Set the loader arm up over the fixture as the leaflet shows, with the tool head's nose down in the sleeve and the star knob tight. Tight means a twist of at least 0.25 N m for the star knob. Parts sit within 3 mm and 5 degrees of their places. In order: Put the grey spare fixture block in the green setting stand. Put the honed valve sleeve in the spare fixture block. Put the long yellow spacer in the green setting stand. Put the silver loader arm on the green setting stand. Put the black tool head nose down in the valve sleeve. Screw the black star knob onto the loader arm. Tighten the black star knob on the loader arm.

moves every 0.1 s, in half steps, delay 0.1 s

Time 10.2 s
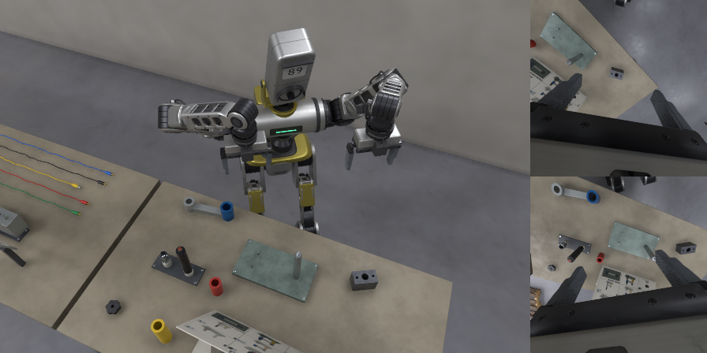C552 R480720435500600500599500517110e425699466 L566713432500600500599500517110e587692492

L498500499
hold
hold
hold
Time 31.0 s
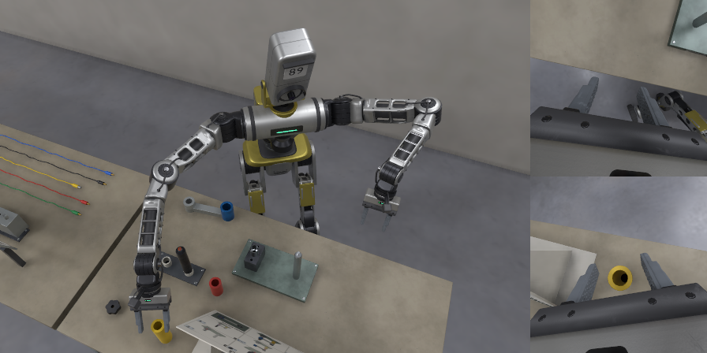C552 R407801345502579438400500498067e410746450 L583794430487594468408500539062e631733506

hold
R504518504
R506536505500498500500
R503546504
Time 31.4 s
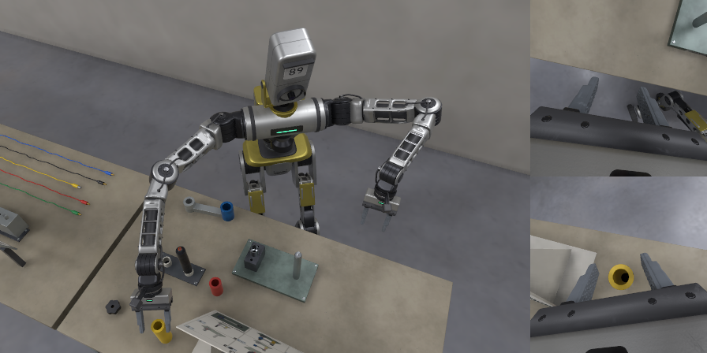C552 R407805346502579438400500497067e409747450 L583794430487594468408500539062e631733506

R502544501500500500484
R502530501
R500512500
R500502500
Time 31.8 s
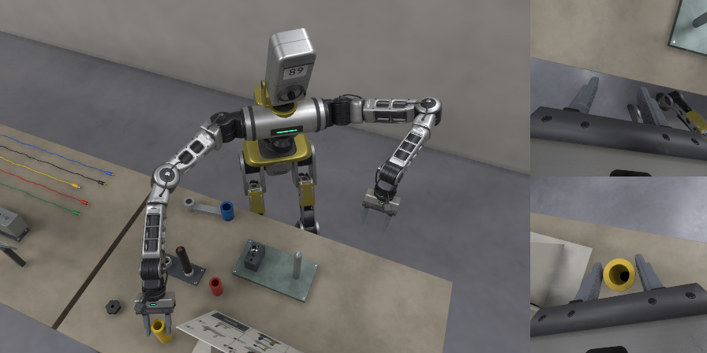C552 R407811346502579438400500497051e410750449 L583794429487594468408500539062e631733506

hold
R500500500500500500460
R500500500500500500460
R500500500500500500490
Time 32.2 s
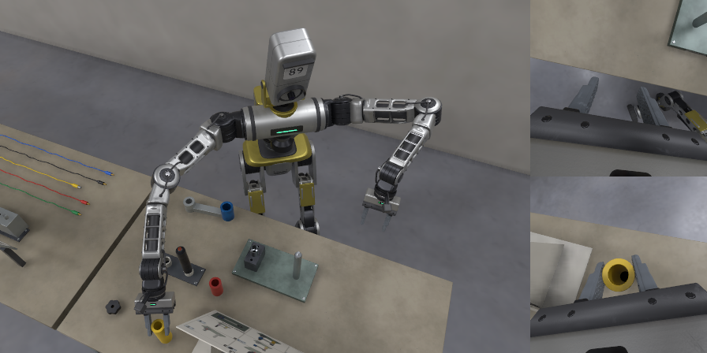C552 R408811346502579438400500497041e410751449 L583794430487594468408500539062e631733506

R500500500502500501490
R502496501502500501490
R504480506500500500500
R510462516
R525454539
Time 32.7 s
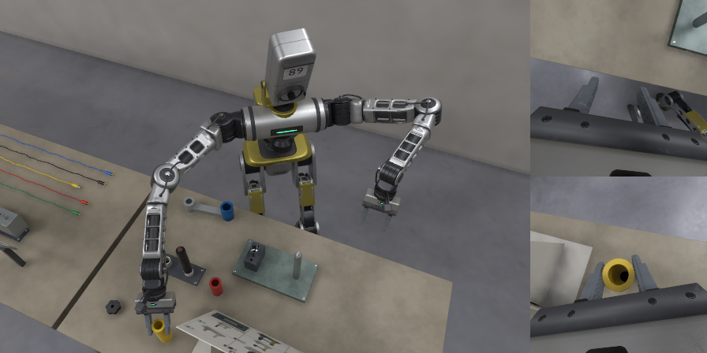C552 R409808347502579439400500497041e408747451 L583794429487594468408500539062e631733506

R542456563e442466554
R553456573e441482560
R558454571e455488551
R566456569
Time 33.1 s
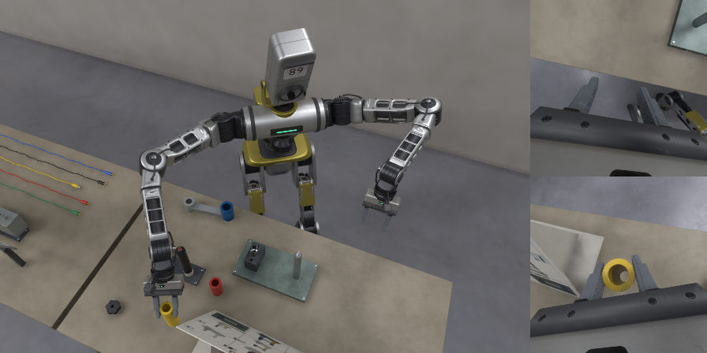C552 R419799362502579439400500497041e396741463 L583794429487594468408500539062e631733506

R570456566
R572454562
R575454560
R577454556
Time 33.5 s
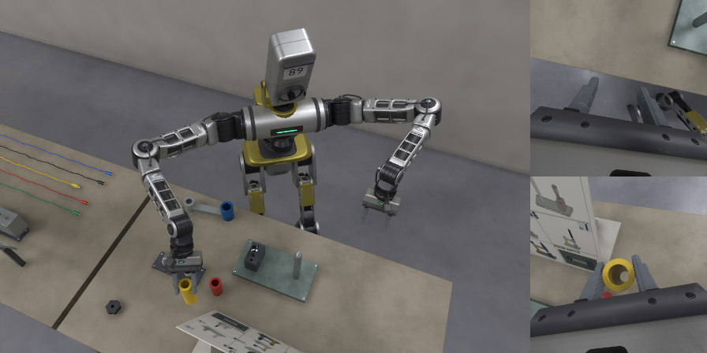C552 R433790374502579439400500497041e393739468 L583794429487594468408500539062e631733506

R579456553e509476496
R582454547e517468488
R585452544e525464481
R587452541e532462476
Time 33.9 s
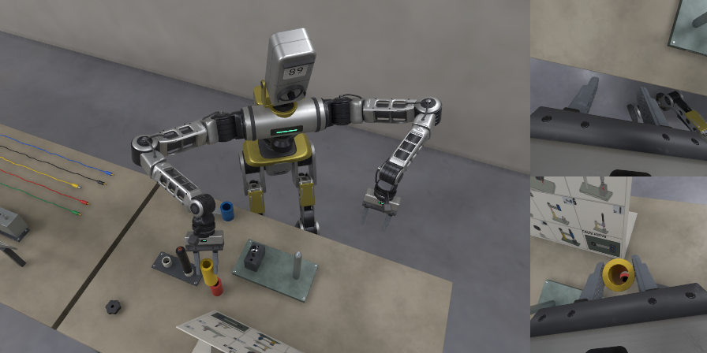C552 R450781385502579439400500497041e396732466 L583794429487594468408500539062e631733506

R587452536e540458473
R587452532e548458470
R590452529e555456469
R591454527e562454470
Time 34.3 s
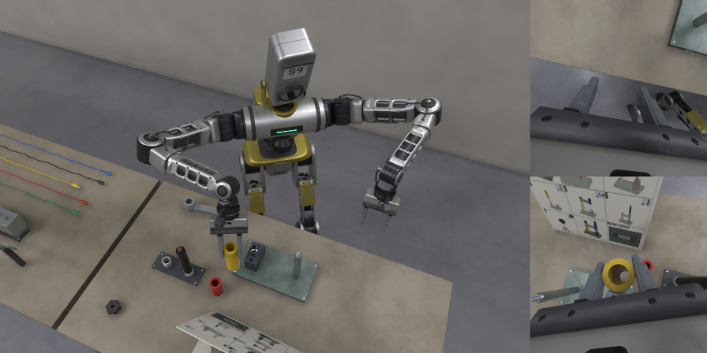C552 R469770393502579439400500497041e407723460 L583794429487594468408500539062e631733506

R591454523e567456473
R592456517e572458476
R594458513e579462477
R597458508e584466479
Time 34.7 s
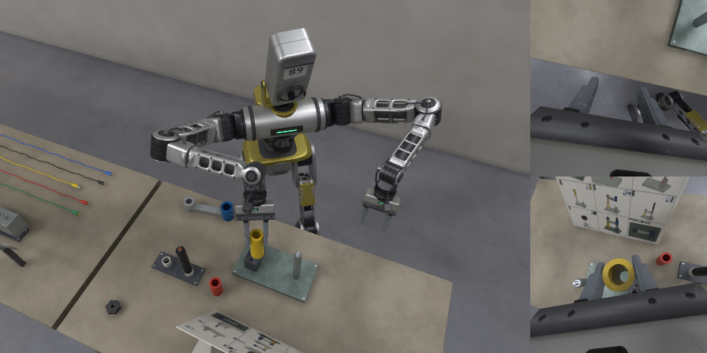C552 R492760398501579439400499497041e423714454 L583794429487594468408500539062e631733506

R596464505e587472483
R594476500e586480485
R585490495e580490486
R561510494
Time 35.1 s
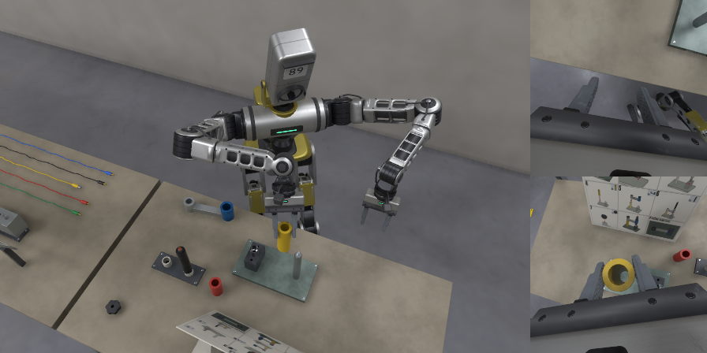C552 R510754398501579439400499497041e442709450 L583794429487594468408500539062e631733506

R533524496
R513518497
hold
hold
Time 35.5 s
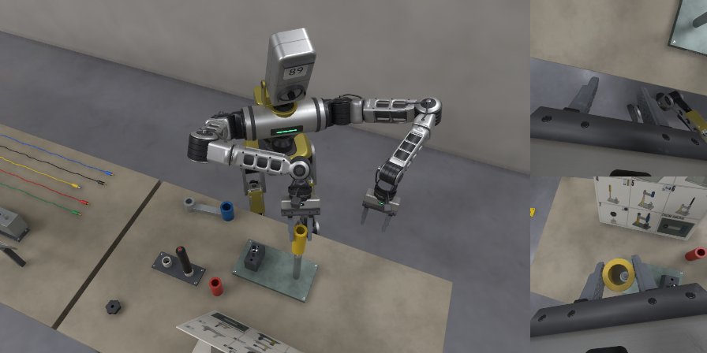C552 R517758397501579439400500497041e446711449 L583794429487594468408500539062e631733506

hold
R498506499498500499500
R498514499
R500524500
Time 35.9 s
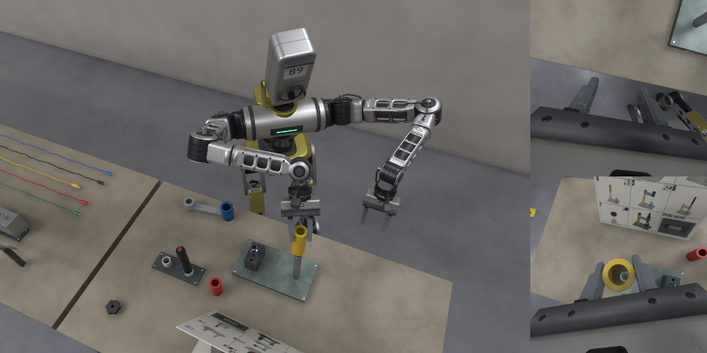C552 R517760397502579438400500497041e446711448 L583794429487594468408500539062e631733506

R500530500
R500530500
R500528500
R502540501
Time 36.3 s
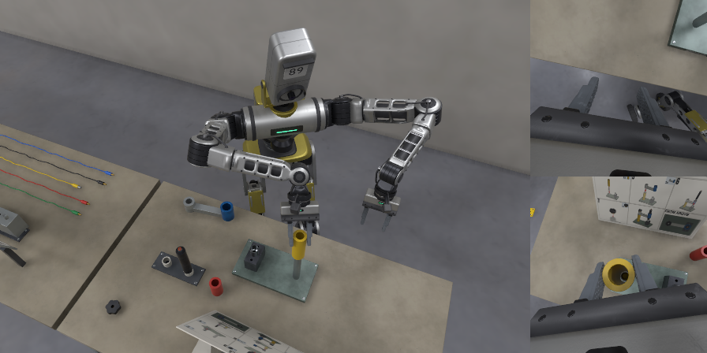C552 R517766396502578438400500497041e446714447 L583794429487594468408500539062e631733506

R501558503
R499578502
R500590500e509534482
R502596501e513538482
